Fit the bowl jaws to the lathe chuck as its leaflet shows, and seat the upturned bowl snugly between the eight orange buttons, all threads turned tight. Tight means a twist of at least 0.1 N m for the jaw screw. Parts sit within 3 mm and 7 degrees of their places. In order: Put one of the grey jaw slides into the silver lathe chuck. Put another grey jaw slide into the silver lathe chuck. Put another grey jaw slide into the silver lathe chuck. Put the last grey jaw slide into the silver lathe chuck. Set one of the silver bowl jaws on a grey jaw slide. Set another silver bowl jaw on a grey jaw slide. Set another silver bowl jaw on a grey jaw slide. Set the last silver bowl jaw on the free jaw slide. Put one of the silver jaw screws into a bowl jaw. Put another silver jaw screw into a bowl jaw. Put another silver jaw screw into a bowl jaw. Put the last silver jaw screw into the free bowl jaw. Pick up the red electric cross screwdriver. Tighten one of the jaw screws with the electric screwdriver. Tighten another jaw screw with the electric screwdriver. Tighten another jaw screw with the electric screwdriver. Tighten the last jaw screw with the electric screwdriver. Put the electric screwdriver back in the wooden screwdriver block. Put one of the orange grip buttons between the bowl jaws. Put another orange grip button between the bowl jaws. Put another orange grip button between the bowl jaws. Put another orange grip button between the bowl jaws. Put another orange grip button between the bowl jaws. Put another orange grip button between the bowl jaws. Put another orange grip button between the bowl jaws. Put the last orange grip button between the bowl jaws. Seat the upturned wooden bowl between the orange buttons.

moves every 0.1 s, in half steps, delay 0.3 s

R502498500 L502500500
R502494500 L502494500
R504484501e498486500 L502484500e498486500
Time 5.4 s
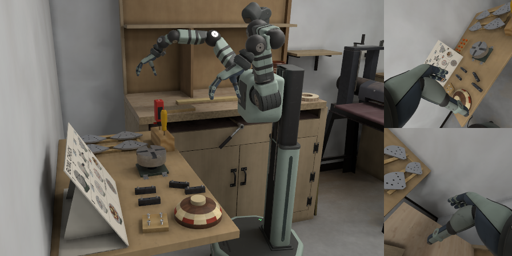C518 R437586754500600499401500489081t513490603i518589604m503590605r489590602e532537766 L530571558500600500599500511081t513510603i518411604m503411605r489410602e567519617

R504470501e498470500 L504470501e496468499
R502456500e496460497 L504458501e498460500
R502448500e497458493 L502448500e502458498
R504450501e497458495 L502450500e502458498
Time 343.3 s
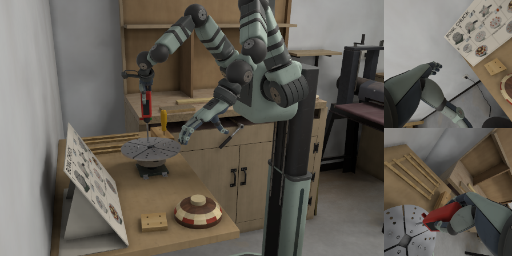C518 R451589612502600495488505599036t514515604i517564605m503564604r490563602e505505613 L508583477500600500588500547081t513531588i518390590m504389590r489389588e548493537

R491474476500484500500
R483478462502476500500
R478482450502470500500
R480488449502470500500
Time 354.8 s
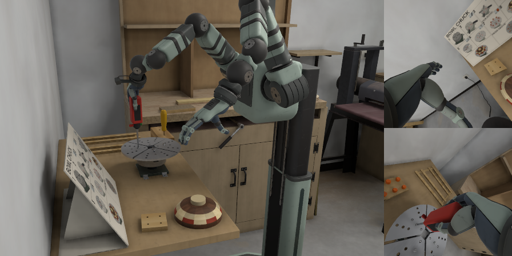C518 R442591593502600497465503594036t510515604i517563605m503564605r490565602e505513599 L508583477500600500588500547081t513531588i518390590m504389590r489389588e548493537

Rt513530492
Rt516530492r499493499
hold
Rt518530491r498493499
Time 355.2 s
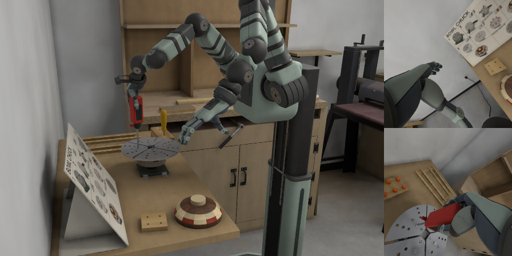C518 R442590593502600497464503593036t503514603i518561605m503565605r491568602e505513599 L508583477500600500588500547081t513531588i518390590m504389590r489389588e548494537

hold
hold
Rt511529491i498485497r499495500
hold
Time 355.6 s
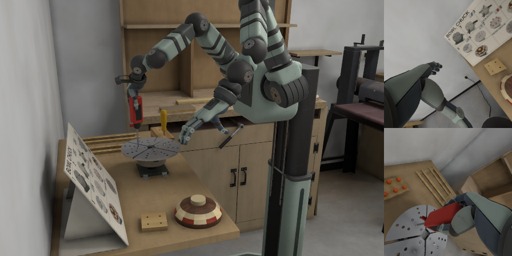C518 R442590593502600497464503593036t509514604i519562605m504565604r490567602e505512599 L508583477500600500588500547081t513531588i518390590m504389590r489389588e548493537

R502498502500498500500t507528491i499483496r500495500
R502496500500488500500
R502494500498482500500t504528492i500481496r500495499
R502494500498480500500
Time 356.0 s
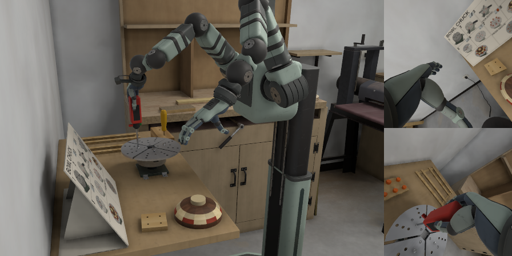C518 R442590593502600497464503593036t515516604i517564606m503565604r489565602e505513599 L508583477500600500588500547081t513531588i518390590m504389590r489389588e548493537

R502494502500480500500t500528492r500496499
R504494501500480500500
R504494501498478500500t498527491
R504494501498478502500
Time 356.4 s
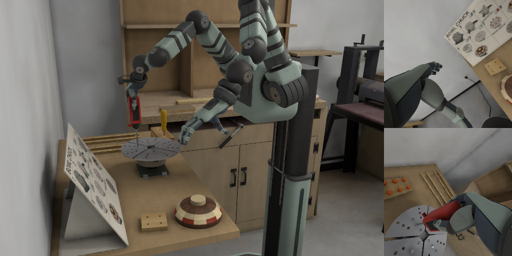C518 R441590593502600497453504588036t519516604i517565606m503564604r489562602e506510602 L508583477500600500588500547081t513531588i518390590m504389590r489389588e548493537

R504496503500478502500t497527491
R502498500500478500500
R502498500500484498500t497528491
R504498501500492500500
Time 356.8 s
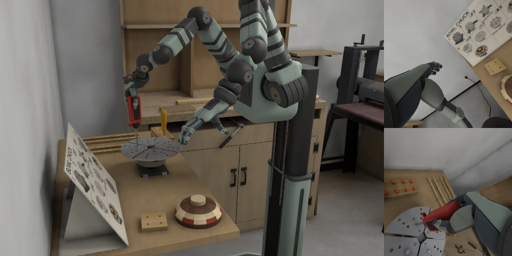C518 R442590593502600497437504578036t518516604i517565606m503564604r489562602e509506606 L508583477500600500588500547081t513531588i518390590m504389590r489389588e548493537

hold
Rt497528491
R502498502
hold
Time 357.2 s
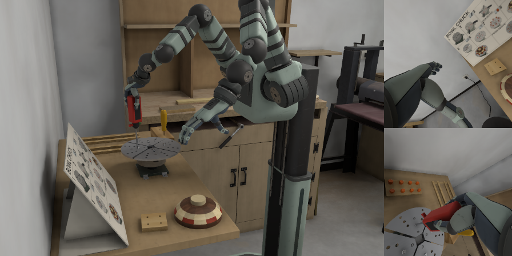C518 R442590593503600498430503571036t516516604i517564606m503564604r489563602e509505607 L508583477500600500588500547081t513531588i518390590m504389590r489389588e548493537

hold
R502494502
R504488503
R504480503500498500500
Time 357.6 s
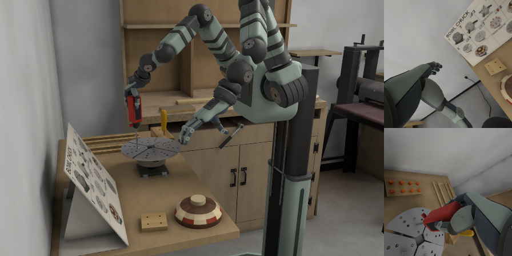C518 R442590592502600498430503571036t514515604i517564606m503564604r489564602e509504607 L508583477500600500588500547081t513531588i518390590m504389590r489389588e548493537

R508474500500496500500
R517472495500490500500
R531472490500484500500
R546478483500474500500t499528492i500482496m501493498r501495499
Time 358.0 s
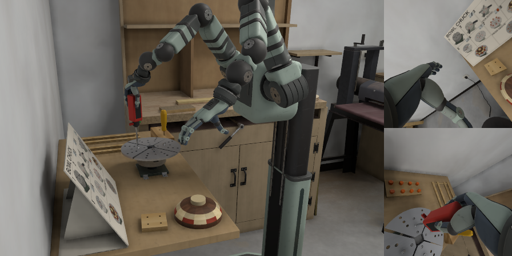C518 R442588592503600498429503571036t513515604i517564606m503564604r489564602e510504607 L508583477500600500588500547081t513531588i518390590m504389590r489389588e548493537

R558482477500466500500
R559486480500466500500
R553492480500470500500e522482523
R538494485500478500500e506490522
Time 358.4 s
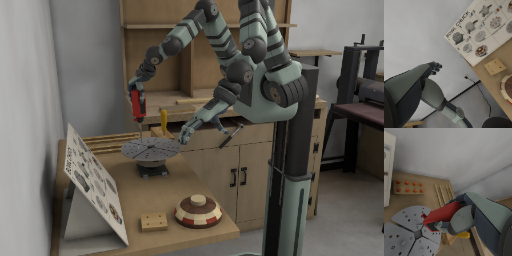C518 R448583590503600498421503561036t513515604i517564606m503564604r489564602e516499610 L508583477500600500588500547081t513531588i518390590m504389590r489389588e548493537

R522496492500486500500e499496516
R511496498500492500500e496498507
Re498500502
hold
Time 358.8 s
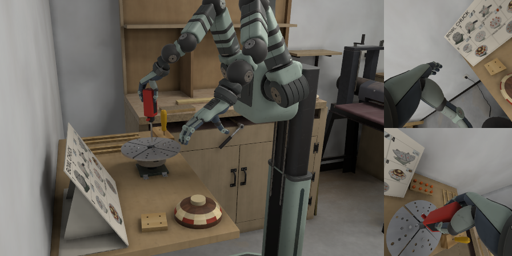C518 R459581585503600499409503542036t511515605i518563606m504564604r490564602e522494616 L508583477500600500588500547081t513531588i518390590m504389590r489389588e548493537

hold
hold
hold
hold
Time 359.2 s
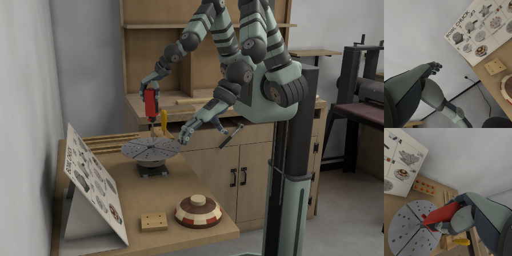C518 R460581584503600499408503538036t511515605i518563606m504564604r490564602e522493617 L508583477500600500588500547081t513531588i518390590m504389590r489389588e548493537

R504506499t502529491i499484496r500495499
R507516495500500502500
R507522493501500504500
R507524493
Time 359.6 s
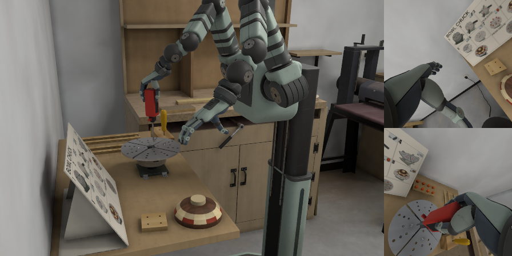C518 R460582584503600499408503538036t511515605i518563606m504564604r490564602e522494617 L508583477500600500588500547081t513531588i518390590m504389590r489389588e548493537

R507520495
R506516499500500502500
R504512503
R502508502
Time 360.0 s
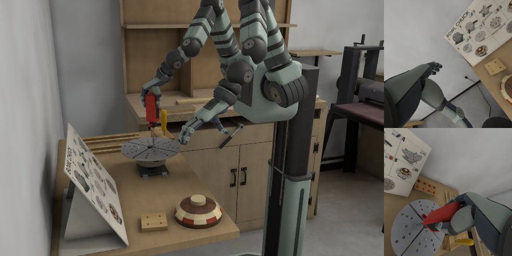C518 R461587582501600500408501538036t512515604i517563606m504564604r490564602e521495614 L508583477500600500588500547081t513531588i518390590m504389590r489389588e548493537

R502502502
hold
R502502502
hold
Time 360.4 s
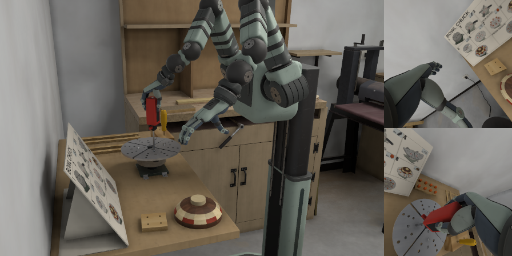C518 R462589582500600500408500539036t512515604i517563606m504564604r490564602e519496612 L508583477500600500588500547081t513531588i518390590m504389590r489389588e548493537

Rt503529491
R502504502
R500504502
R500504502500502500500
R502504500
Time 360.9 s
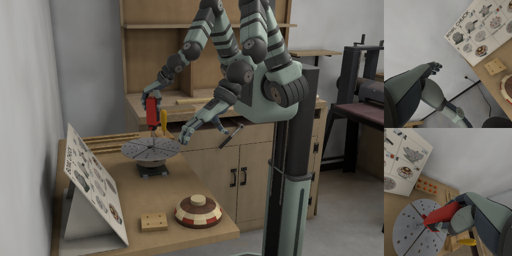C518 R461589582500600500408500539036t512515604i517563606m504564604r490564602e519496612 L508583477500600500588500547081t513531588i518390590m504389590r489389588e548493537

R504504501
R506504501
R507504504
R507504507
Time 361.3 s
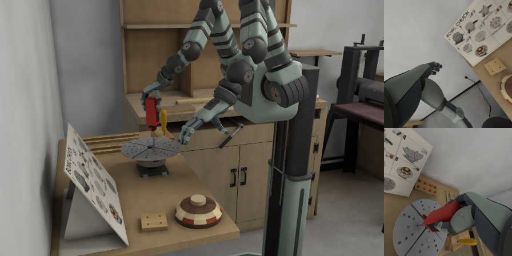C518 R461589581500600499408500539036t513515604i517564606m504564604r490564602e519497611 L508583476500600500588500547081t513531588i518390590m504389590r489389588e548493537

R505506507500502498500
R503506507
R501504506
R499504506
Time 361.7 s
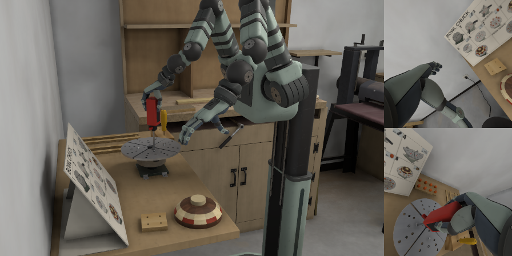C518 R462589582500600500408500540036t513515604i517564606m504564604r490564602e519497611 L508583476500600500588500547081t513531588i518390590m504389590r489389588e548493537

R497506504500502500500
hold
R502504502
R502506500
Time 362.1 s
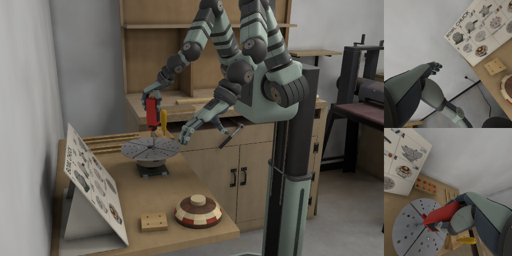C518 R461589582500600500409500540036t513515604i517564606m504564604r490564602e519497611 L508583476500600500588500547081t513531588i518390590m504389590r489389588e548494537

R504506503
hold
R505504503500502500500
hold
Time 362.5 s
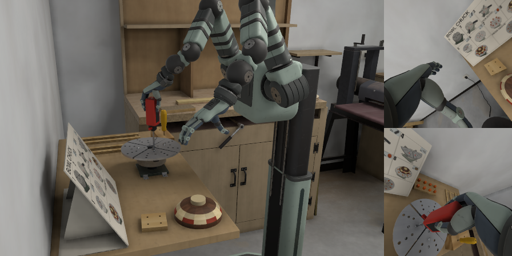C518 R461590582500600500409500541036t513515604i517564606m504564604r490564602e519497611 L508583476500600500588500547081t513531588i518390590m504389590r489389588e548493537

hold
R501506504
hold
R503504505500500498500
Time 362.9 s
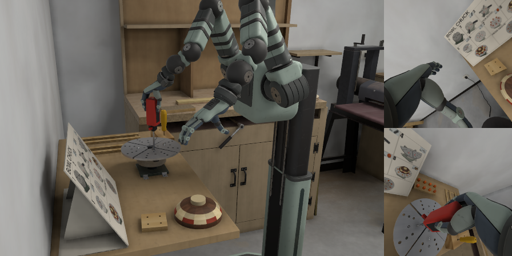C518 R462590582499600499409500542036t513515604i517564606m504564604r490564602e519497611 L508583477500600500588500547081t513531588i518390590m504389590r489389588e548494537

hold
hold
hold
hold
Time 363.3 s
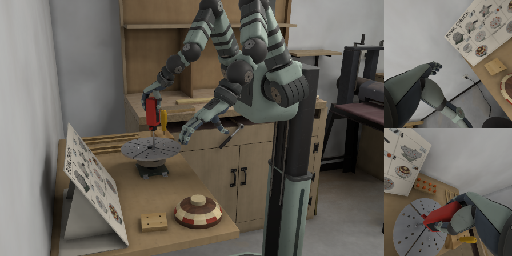C518 R461590582500600500409500542036t513515604i517564606m504564604r490564602e519497611 L508583477500600500588500547081t513531588i518390590m504389590r489389588e548494537

hold
hold
hold
R504506503
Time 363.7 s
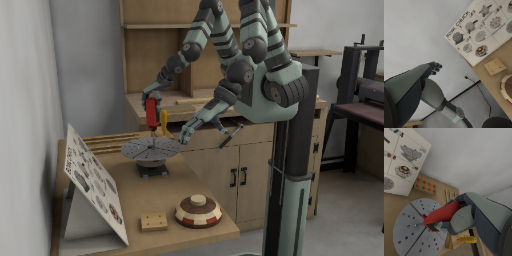C518 R461590582500600500409500542036t513515604i517564606m504564604r490564602e519497611 L508583477500600500588500547081t513531588i518390590m504389590r489389588e548493537

hold
R503506505500502500500
hold
hold
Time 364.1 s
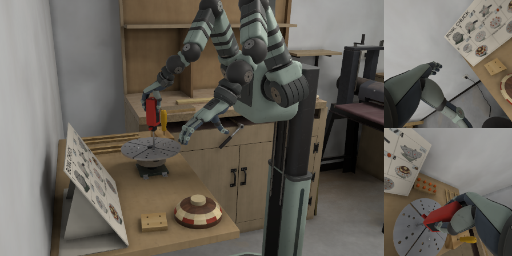C518 R461590582500600500409500542036t513515604i517564606m504564604r490564602e519497611 L508583477500600500588500547081t513531588i518390590m504389590r489389588e548493537

hold
hold
R502506502500502498500
hold
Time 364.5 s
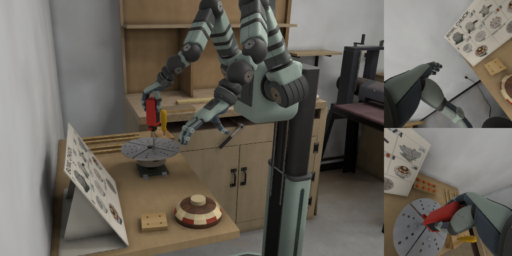C518 R461590582499600499410500543036t513515604i517564606m504564604r490564602e519497610 L508583476500600500588500547081t513531588i518390590m504389590r489389588e548493537

hold
hold
hold
R503504505500502500500
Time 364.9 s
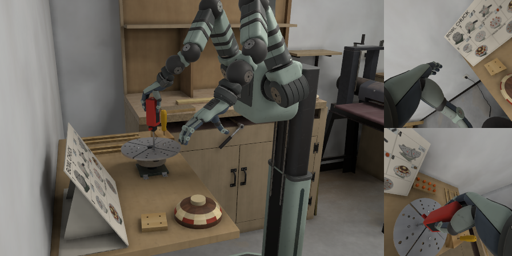C518 R461590582500600500410500543036t513515604i517564606m504564604r490564602e519497610 L508583476500600500588500547081t513531588i518390590m504389590r489389588e548493537

hold
R504506503
hold
hold
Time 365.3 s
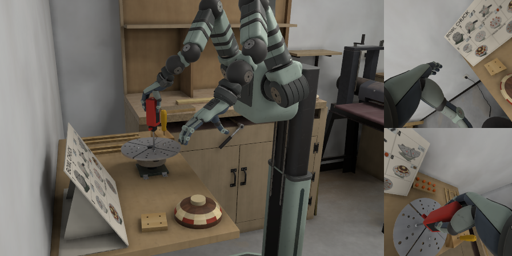C518 R461590582500600500410500544036t513515604i517564606m504564604r490564602e519497610 L508583477500600500588500547081t513531588i518390590m504389590r489389588e548494537

hold
hold
hold
hold
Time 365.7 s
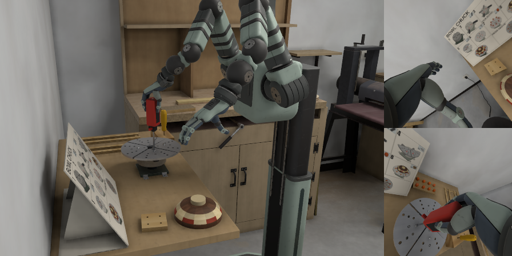C518 R462590582500600500410500544036t513515604i517564606m504564604r490564602e519497610 L508583476500600500588500547081t513531588i518390590m504389590r489389588e548493537

hold
hold
hold
R502504502500502500500
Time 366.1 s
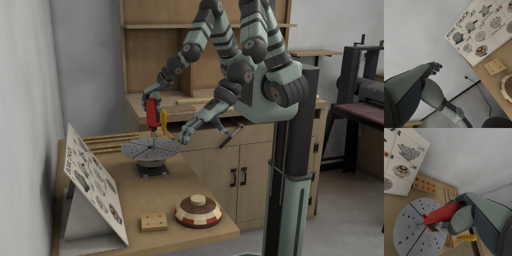C518 R461590582500600500410500544036t513515604i517564606m504564604r490564602e519497610 L508583476500600500588500547081t513531588i518390590m504389590r489389588e548493537

hold
R504506503
R503506505
hold
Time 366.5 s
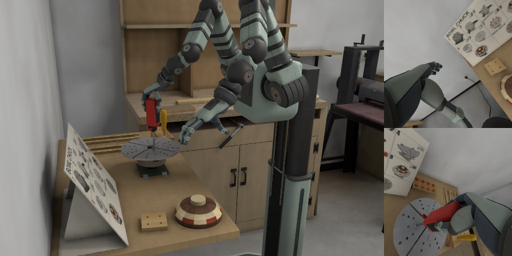C518 R461590582499600500411500545036t513515604i517564606m504564604r490564602e519498610 L508583477500600500588500547081t513531588i518390590m504389590r489389588e548493537

R501504504500502498500
R502504502
hold
R504506503
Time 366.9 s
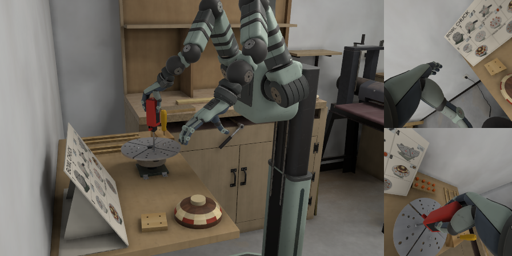C518 R462590582499600500411500545036t513515604i517564606m504564604r490564602e519498609 L508583476500600500588500547081t513531588i518390590m504389590r489389588e548493537

hold
hold
R503504505500502500500
hold
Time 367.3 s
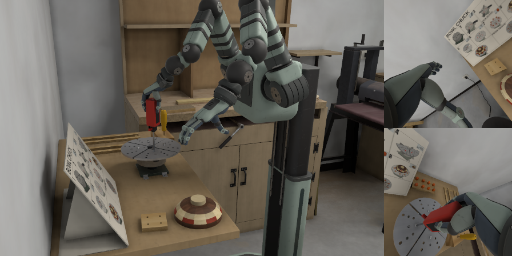C518 R461590582500600500411500546036t513515604i517564606m504564604r490564602e519498609 L508583476500600500588500547081t513531588i518390590m504389590r489389588e548493537

R502506502
Rt501529492i500483496r501496500
hold
R504504503500502498500
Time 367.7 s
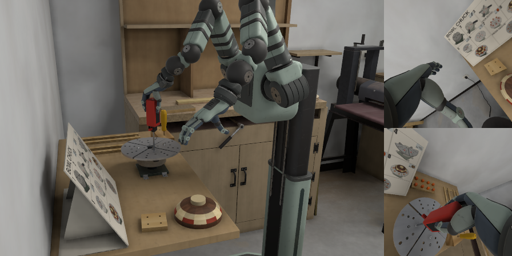C518 R461590582499600500412500547036t513515604i517564606m504564604r490564602e519498609 L508583477500600500588500547081t513531588i518390590m504389590r489389588e548493537

hold
R503506505
R503506505
R503506505500502500500
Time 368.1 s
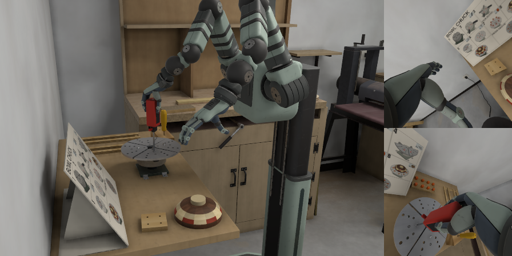C518 R461590582500600500412500548036t511515605i518563605m504564604r490565602e519498609 L508583477500600500588500547081t513531588i518390590m504389590r489389588e548493537

Rt505529491
Rt508530491i499485496
R502498502500500500500
Rt512530492i499486497m499493499r499494499
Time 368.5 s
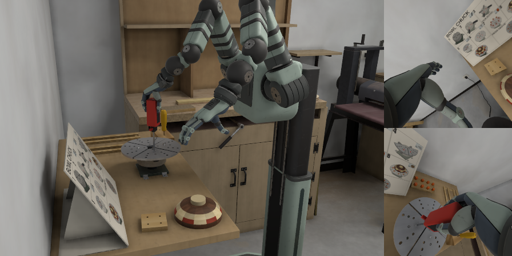C518 R461591582500600500412500548036t507514604i518562605m504565604r491566602e519498609 L508583476500600500588500547081t513531588i518390590m504389590r489389588e548493537

R501498504
Rt514530491
hold
hold
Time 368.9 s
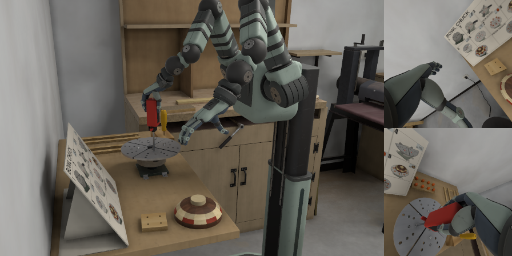C518 R461590582500600500412500547036t505514604i518561605m504565605r491568602e519498609 L508583477500600500588500547081t513531588i518390590m504389590r489389588e548494537

hold
Rt509529491i499483496
hold
R502498502500500500500
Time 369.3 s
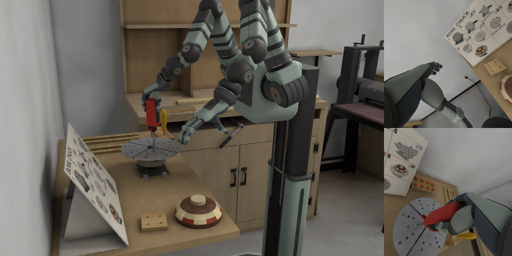C518 R461590582500600500412500547036t512515604i518564606m503565605r490566602e519498609 L508583477500600500588500547081t513531588i518390590m504389590r489389588e548493537

R504496501500492500500e487500512
R504496501500484500500e481498525
R502494502500482500500
R504494503498482500500t503529491r499496500
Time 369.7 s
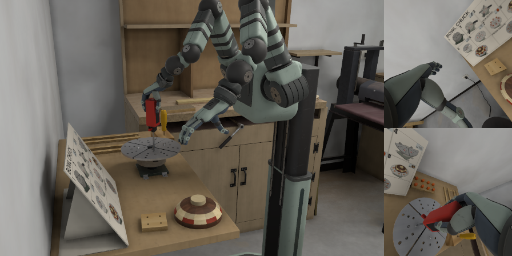C518 R461590582500600500411500546036t514515604i518564606m503565605r490565602e519498609 L508583477500600500588500547081t513531588i518390590m504389590r489389588e548493537

R504492503498480500500
R504492503500480500500t500528491i499481495m500494498r500497500
R504494501500480500500
R504498501500482500500t499528491r501496500
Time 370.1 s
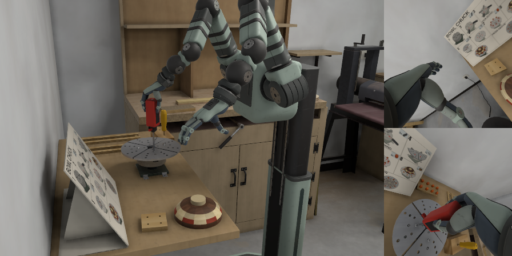C518 R462590582500600500405500532036t518515605i517564606m503564605r489562602e517497614 L508583477500600500588500547081t513531588i518390590m504389590r489389588e548493537

R504498503500490500500
Rt497528491i501481495
hold
Rt497528491r500495499
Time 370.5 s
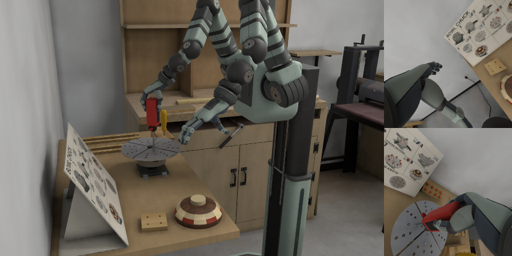C518 R462590582500600500402500518036t518515604i516564606m503563605r490562603e517495618 L508583477500600500588500547081t513531588i518390590m504389590r489389588e548493537

hold
hold
R502494502
R502488502
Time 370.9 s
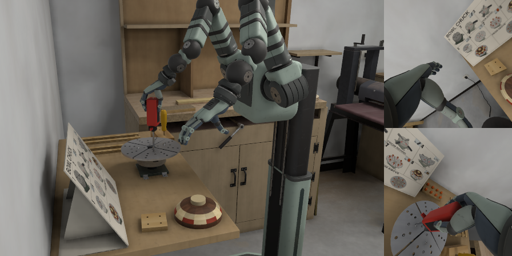C518 R462590582500600500402500518036t515515604i517564605m503563605r490562603e517495618 L508583477500600500588500547081t513531588i518390590m504389590r489389588e548493537

R502482502t498529491i500483496m501494498
R503476507500502500500
R505474515500510500500
R509474526500518502500
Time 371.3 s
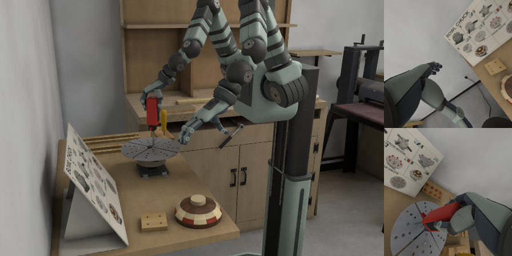C518 R462588582500600500402500518036t515515604i517564605m503563605r489562603e518495619 L508583477500600500588500547081t513531588i518390590m504389590r489389588e548493537

R512480539500528502500
R517486548498536500500
R520490553498540500500t498529491
R521492555500540500500
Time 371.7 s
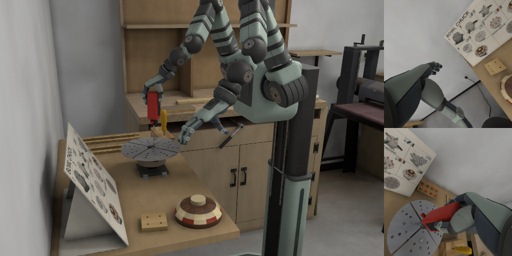C518 R463583586499600500404499528036t514515604i518564605m503564605r489563603e520493621 L508583477500600500588500547081t513531588i518390590m504389590r489389588e548493537

R521492549500536500500e493500515
R520492541500532500500e480504518
R514496529500522500500e485504511
R509496518500512500500
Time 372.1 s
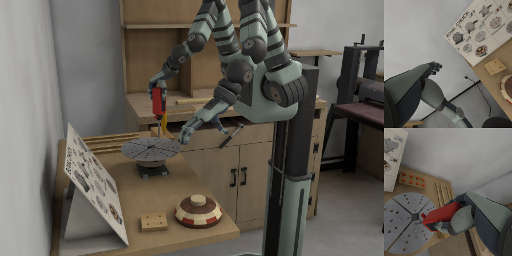C518 R467582597499600499417500556036t512515604i518563605m503564605r489564603e523491623 L508583477500600500588500547081t513531588i518390590m504389590r489389588e548493537

R507496507500506500500
hold
hold
hold
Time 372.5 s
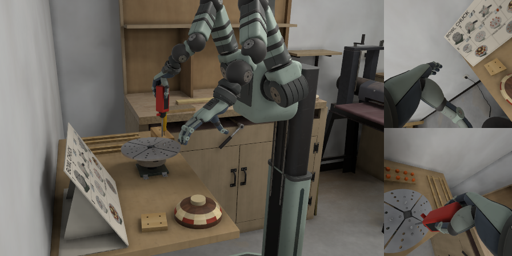C518 R469581603500600498426501567036t512515604i518563605m503564605r489564603e521492627 L508583477500600500588500547081t513531588i518390590m504389590r489389588e548493537

hold
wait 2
R504506501
R506516499502500498500
R507522495
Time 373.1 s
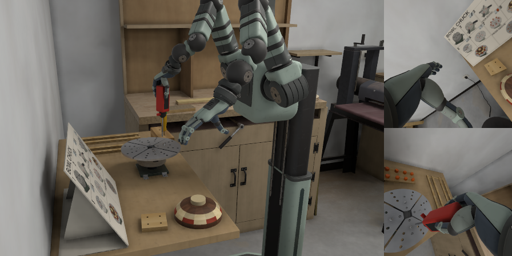C518 R469581602500600499426501567036t512515604i518563605m503564605r489564603e521492626 L508583477500600500588500547081t513531588i518390590m504389590r489389588e548493537

R505522495500500498500
R504518499
R504514501
R504510501t501528491r501493498
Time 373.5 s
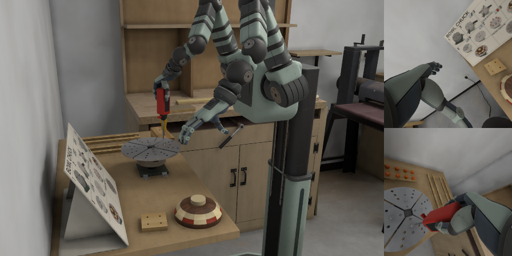C518 R470585602500600500426500567036t512515604i518563605m503564605r489564603e519493624 L508583477500600500588500547081t513531588i518390590m504389590r489389588e548493537

R504508503
R502504502
hold
hold
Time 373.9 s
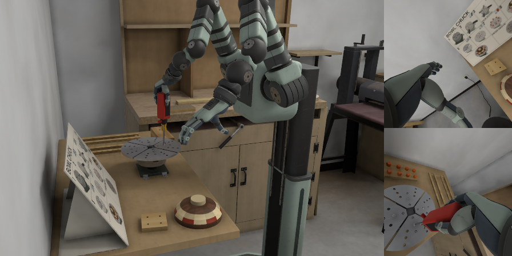C518 R470589601501600499426501568036t512515604i518563605m504564605r490564603e517494622 L508583477500600500588500547081t513531588i518390590m504389590r489389588e548493537

hold
hold
R502504502
R502504500
hold
